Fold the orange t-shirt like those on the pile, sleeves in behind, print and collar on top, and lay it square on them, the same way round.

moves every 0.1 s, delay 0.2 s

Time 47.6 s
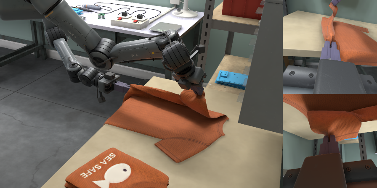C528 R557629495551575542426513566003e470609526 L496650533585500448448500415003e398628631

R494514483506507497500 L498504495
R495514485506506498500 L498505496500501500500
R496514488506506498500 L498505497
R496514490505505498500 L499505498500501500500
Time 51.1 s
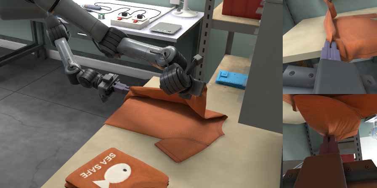C528 R559625499552545573419499559003e480597529 L496651535587500451454534418003e400626631

R508496523500490499500e505490505 L504499507508498496500
R508499521499490500500e504493500 L504500508508498496500
R508500519498490501500 L504500508508498496500
R508501519498491501500 L504499508508498496500
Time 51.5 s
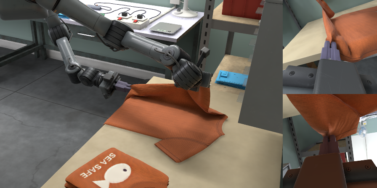C528 R563622510541542581410500545003e483592533 L498651538588501453459547422003e402626633

R507501519497491500500 L505498508508498496500
R507501517497492500500 L504499508507498496500
R507501515498493501500 L504500507506499497500
R506501514498493501500 L504500506506499497500
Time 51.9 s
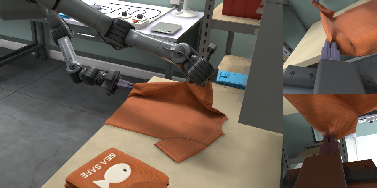C528 R566622519528545585405501531003e485589532 L500650542590501456464559427003e404626635

R506500513498493500500 L504499506505498497500
R506500512498494500500 L503500506505498497500
R504501509498495501500 L502500504504499498500
R503501507499496501500 L502500504503500499500
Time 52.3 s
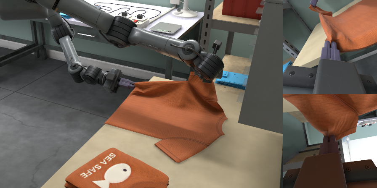C528 R569623526518548586402500520003e486587529 L501650545591500458469566432003e405625636

R502500505 L501500503502500499500
hold
hold
hold
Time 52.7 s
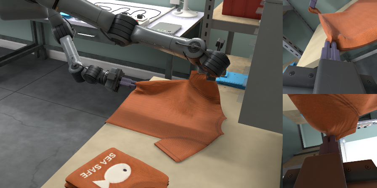C528 R571623529512550586401500514003e488585527 L502650546591500459471570435003e405625637

hold
hold
hold
R500499498500503499500 L500499499502500499500
R500498497501506499500 L500498499504500498500
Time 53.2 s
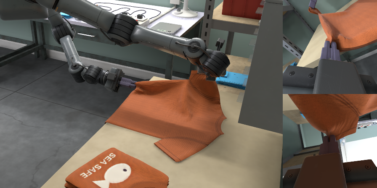C528 R571623529512550586401500515003e487585528 L502650546591500459471571435003e405625637

R499498497502508500500 L500498500505500498500
R498498496502508500500 L500498500506500497500
R498498495502508499500 L500497499507501496500
R498498493502508499500 L499497499508501496500
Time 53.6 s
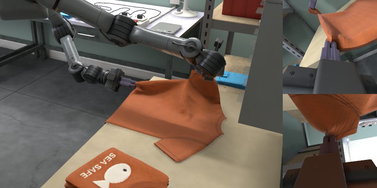C528 R571622528520548585403500523003e486586531 L502650546591500459472574439003e406625637

R497497492503508499500 L499497499509501496500
R496497492503509499500 L499497498509501496500
R496498492503509499500 L499497498510501495500
R496498491504509499500 L499497498510501495500
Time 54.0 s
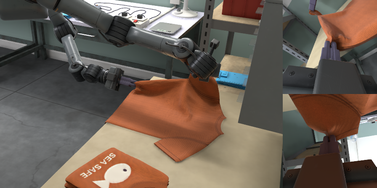C528 R570621525531545584406500535003e484589536 L502648546591500458477583449003e408624638

R497498490504509498500 L500496497511501494500
R497498489504509498500 L499496497512501494500
R496499489504509498500 L499496497512501494500
R495499489504510497500 L499497497513501493500
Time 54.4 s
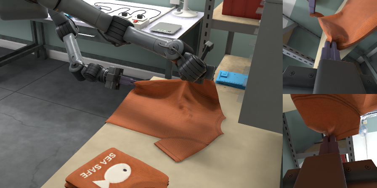C528 R568620521544539581412500548003e483589541 L502647545590499456483591463003e410623639

R495499489504510497500 L498497496514502492500
R495500488504509497500 L498497496514502493500
R495500487504508497500 L499498496514501493500e510494501
R495501486504508497500 L499497496514501492500e511493499
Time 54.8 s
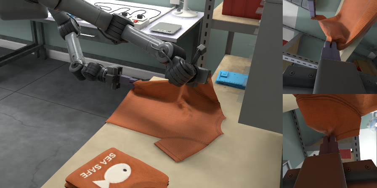C528 R566620516557532576420500560003e483588545 L501645543589499454493598482003e413621640

R495502486504508497500 L498498495514501491500
R494502487504507496500 L498499495515501491500
R494503486503507496500 L498499495515502491500
R495504486503507496500 L498499495515502492500
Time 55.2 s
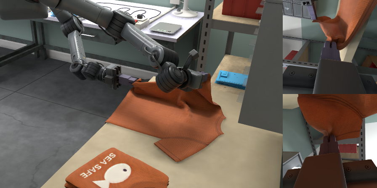C528 R563620509569524569429500571003e484585546 L500644541588498452506600507003e418618640

R495505487504506496500 L498500495515501491500
R494506487503505496500 L497500494515501491500
R494507487501504498500 L497501494514501491500
R495507489501504500500 L498501494514501491500
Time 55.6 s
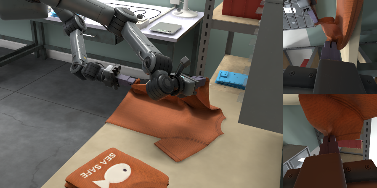C528 R561622504576516564436500577003e486582545 L499644539587497450518595527003e420616639

R496508490500504500500 L498501495514501491500
R497508490500503500500 L498502495514501491500
R496509491500502500500 L498503496514501491500
R496509492500502500500 L497503495513501491500
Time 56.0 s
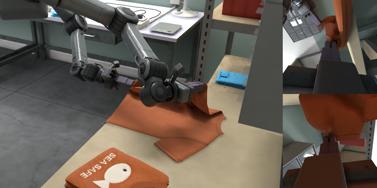C528 R558626498580514558441501581003e487582541 L498645536585497448533581548003e423614637

R497509492 L498503496513501492500
R497509493500501500500 L498503496513501492500
R498509494 L498503496512501492500
R498509494 L498503497511501492500e499501498
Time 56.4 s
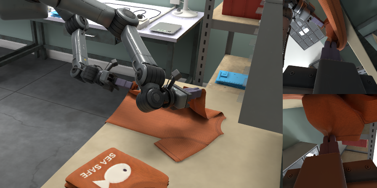C528 R557630494581514557443500582003e487583538 L497646534584496446543565563003e425613635

R497509495 L499503498510501493500
R498509496 L499504498510501493500e497502499
R499508497 L499503498509501493500e495504499
R499507496 L499503498508501494500
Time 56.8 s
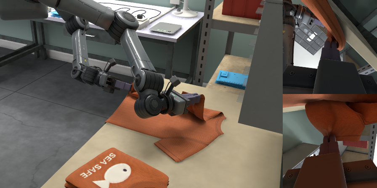C528 R556633492581514556443500582003e487585536 L497647533583496444550550571003e425613635

R498507497500499500500 L499502499508500495500
R499507498 L499502499507500495500
R500506498 L499503499506501495500
R499505498 L500503499506501496500e497502499
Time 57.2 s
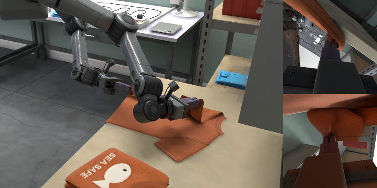C528 R555637491581513557442500582003e486586533 L496648532582495443555535576003e424614634

R499504499500499501500 L500502500505500497500
R500504499 L499502500504500497500
hold
hold
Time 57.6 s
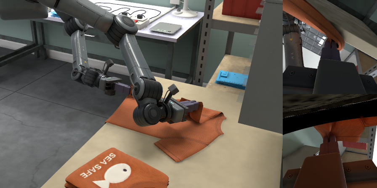C528 R555639490580514558441500581003e486587531 L496649532581495442558525578003e423614633

hold
hold
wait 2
R501498502
R501495504500499500500
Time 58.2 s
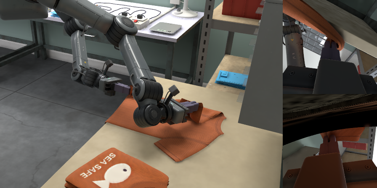C528 R555640490580514558441500581003e486587531 L496650532581495441558523578003e423614633

R502493506499498500500
R504491508499498500500
R505488510500497500500
R505487512500497500500
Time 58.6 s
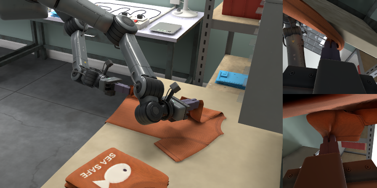C528 R555637492579515560440501580003e486587532 L496650532581495441558523578003e423614633

R506486513499497501500
R507486515499496501500
R508486517499496501500
R508486517499496501500
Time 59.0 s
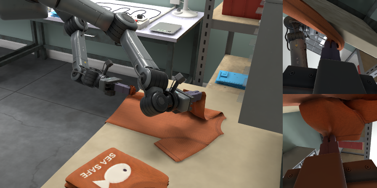C528 R558631497576516563436501577003e486586537 L496650532581495441558523578003e423614633

R508487518499496502500
R508489518498495502500
R509490519498495502500
R509490518498496502500
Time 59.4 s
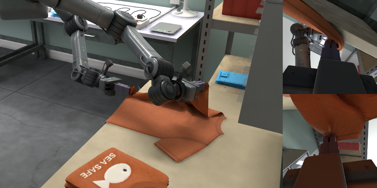C528 R561626505571519568431500572003e485585542 L496650532581495441558523578003e423614633

R508491517498496502500
R507493515498496502500
R506495513498497501500
R505496512498498501500
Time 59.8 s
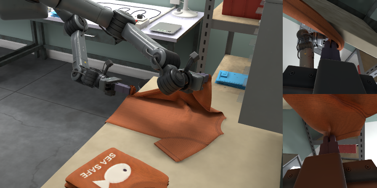C528 R565622513565524572426500567003e484585546 L496650532581495442558523578003e423614633

R504497510499498501500
R504498506
R502500501
R499502497501501499500
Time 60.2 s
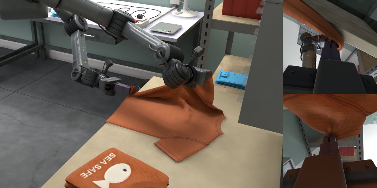C528 R567620518562527574423500564003e483585548 L496649532581494442558523578003e423614633

R498504494501502498500
R498505493502502498500
R497506492502503498500
R497507492502503498500
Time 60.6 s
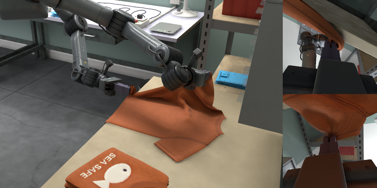C528 R567621516564525573425501566003e484585547 L496650532581495442558523578003e423614633

R496508492503503498500
R496509490503504498500
R496510489502504498500
R495511488502504498500
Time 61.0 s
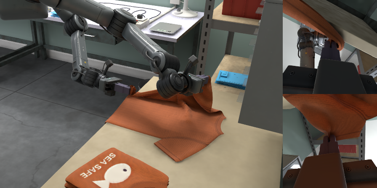C528 R565625513568520571428500569003e485584545 L496650532581495441558523578003e423614633

R494512488502504498500
R494513488501504498500
R495513487501504499500
R495513487501504500500
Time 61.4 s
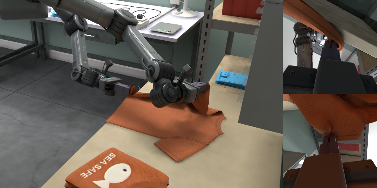C528 R563630507573516567432501574003e486584542 L496650532581495441558523578003e423614633

R494512486500504500500
R494512487500504500500
R494511488500504500500
R494510487499503501500
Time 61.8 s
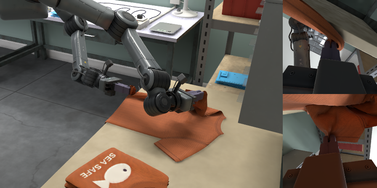C528 R560635501577514562437500578003e486585538 L496650532581495441558523578003e423614633

R494509487499503502500
R494508488499503502500
R495506488499503501500
R495505488499502501500
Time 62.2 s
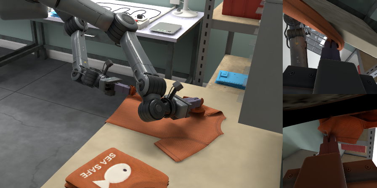C528 R557640496580516558441500581003e486586535 L496650532581495441558523578003e423614633

R495504488499501502500
R495503489499500502500
R496503490499500501500
R497502491499500501500
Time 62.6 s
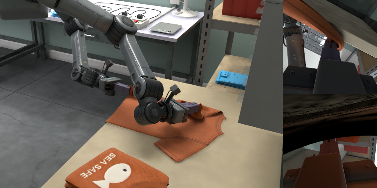C528 R555642490580520556443500582003e485588532 L496650532581495441558523578003e423614633

R497501492499500501500
R497501492499500501500
R497502493
R498501495
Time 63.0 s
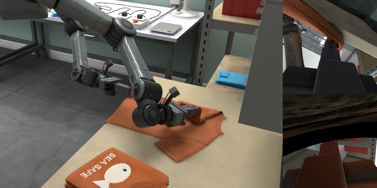C528 R554643486580521556442500582003e485589530 L496650532581495441558523578003e423614633

hold
R500500499
hold
hold
hold
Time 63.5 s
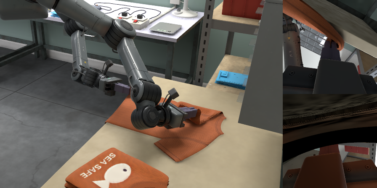C528 R553643485580522556442500582003e484590528 L496650532581495441558523578003e423614633

hold
R499500499 L499501500
R498500497 L497501500
R497500496 L496501500
R498500497 L497502500
R498500498 L497502500
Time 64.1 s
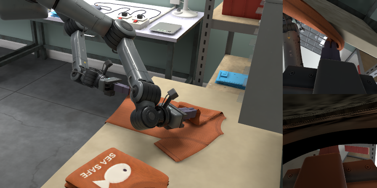C528 R552643483580522556442501582003e484590528 L495650532581495442558523578003e423614633

R498500498 L497501500500500500510
R498501497 L497501500500500500504
R499501498500500501510 L498502500501500500505
R499500499500500501505 L498502499
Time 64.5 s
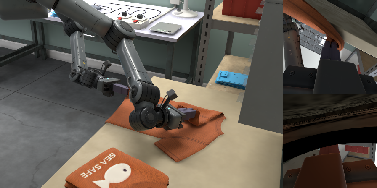C528 R551643482580522556442500582003e484591527 L494650532581494442558523578003e422615633

R499500499500500500507
R499500498 L499500500
R499500498500500500504 L498500500500500500507
R498500497 L497501501
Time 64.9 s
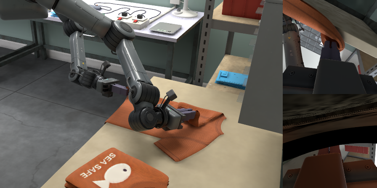C528 R551643482580522556442500582009e484591527 L493651531581495442558522578006e422615633

R497500496 L495501502
R496500494 L493501502
R496499493 L492501502
R495498493 L492501502
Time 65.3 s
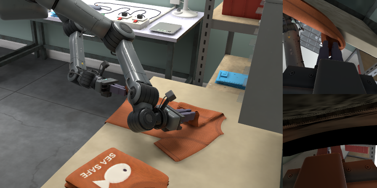C528 R550643480580522556442500582011e483592525 L491651532581495442558522578011e421615634

R495499493500500500504 L492501503499500500505
R495499492499500500500 L491500504
R494499492498500501508 L491500504500500500511
R494498492494500503500 L492500503
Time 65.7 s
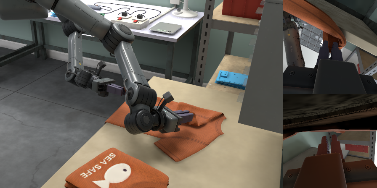C528 R548643477580522556442500582011e483592524 L488652533581495442558523578011e420616635

R494496493491500504512 L493500504500500500512
R494494493490500504500 L493500505
R494493492490500504504 L493499506500500500506
R494492492490500504500 L493499506
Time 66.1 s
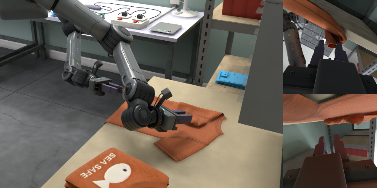C528 R545641474578532554442506581023e482594525 L484652535581495442558523578028e420617638

R494490492490500504503 L493499505500500500506
R493489492491500504500 L494499506
R494490494492500504500 L494499506
R497493496495500502500
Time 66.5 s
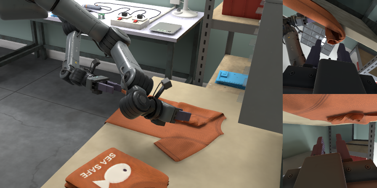C528 R542637470576545548441515580030e480597528 L481651538581495442558523578040e419617641

hold
hold
R500500500
hold
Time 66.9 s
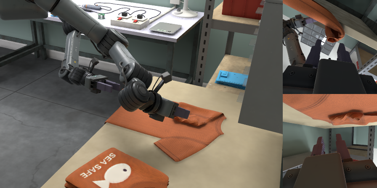C528 R541635469574549545441518579030e478600530 L480651539581495442558523578040e419617643

R500500502498499502500
R501500503496498505503
R502501504495497506500
R502500505494497506500
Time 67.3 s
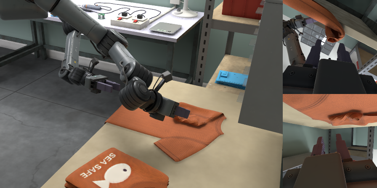C528 R541635469573552545440518578030e477600530 L480651539581495442558523578040e419617643

R502500505494497507500
R502500506494496507500
R502500506493496507500
R502500505493496508503
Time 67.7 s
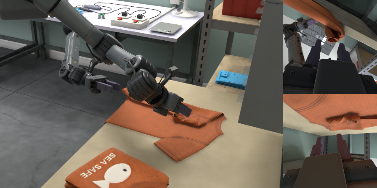C528 R542635471565563543434518573033e473605530 L480651539581495442558523578040e419617643

R502501506493495509500
R502501506492495509500
R502501506491495509500
R502500506491495510503
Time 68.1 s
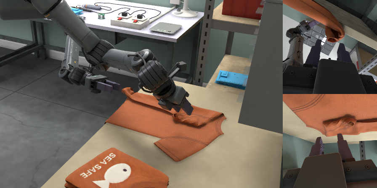C528 R543635474553576539427517566036e468610527 L480651539581495442558523578040e419617643

R502501506491494510500
R503501506491494510500
R503501506491494511500e496502484
R502501506490494511503
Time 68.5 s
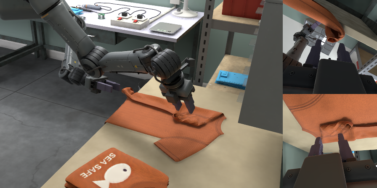C528 R544636477535589530418513556039e463615518 L480651539581495442558523578040e419617643

R502501505490494511500
R502501505490494511500
R502500505490494511500
R502500505489494511500
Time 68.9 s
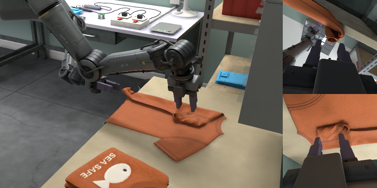C528 R545636479518596519412507548042e462614512 L480651539581495442558523578040e419617643

R502501504488494509500
R503501503486495506503
R503501503485495504500
R504502503485495504500
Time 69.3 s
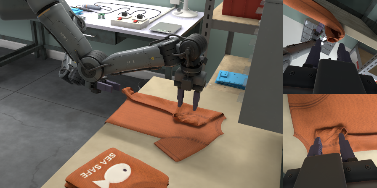C528 R546636481502600502408501539042e463612505 L480651539581495442558523578040e419617643

R504503503485495504500
R504503502485495503500
R504503502486495503500
R504503502486495504500
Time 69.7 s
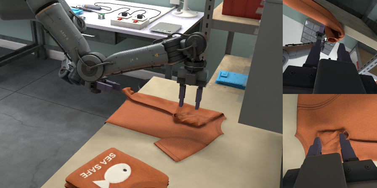C528 R547637482496597478405504531045e463610499 L480651539581495442558523578040e419617643

R504503502486495504500
R504503502487495503500
R504504502488495503500
R503504502488496503500
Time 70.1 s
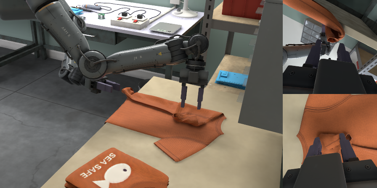C528 R549639483494589454402504522045e465606494 L480651539581495442558523578040e419617643

R503503501488496502500
R504503501489496502500
R503504501490496503500
R503503502491496503500
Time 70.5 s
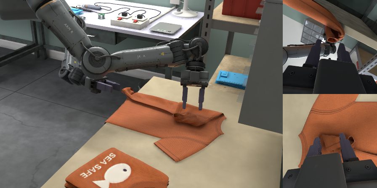C528 R551640484494580440401504515045e467603493 L480651539581495442558523578040e419617643

R502503501491497502500
R502502501492498502500
R502503501493498502500
R502502501494497501500
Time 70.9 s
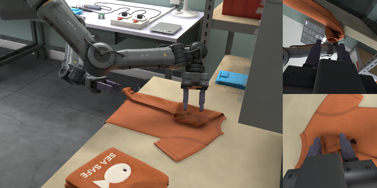C528 R552642484494570429401501510045e470601493 L480651539581495442558523578040e419617643

R501501501496498501500
hold
hold
hold
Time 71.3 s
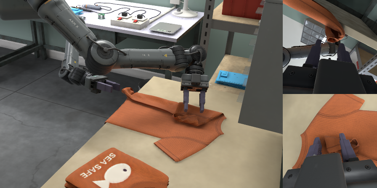C528 R552642485495564423400500507045e471599493 L480651539581495442558523578040e419617643

R500502500
R500504500
R500506500
R500507500
R500508500
